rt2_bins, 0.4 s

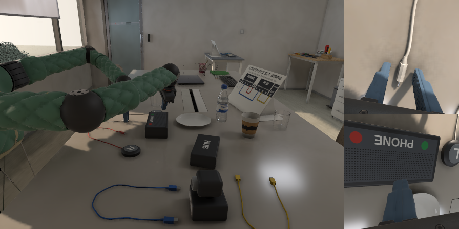R 824 241 132, -15 40 -91, -31 85 42, 0. L 606 356 18, 0 0 -100, 2 100 0, 33. Base. Camera 858 -871 516, 1 93 -36, 100 0 1

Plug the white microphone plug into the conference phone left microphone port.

0 128 128 128 128 128 128 255 128 128 123 128 128 128 177 128 128 128
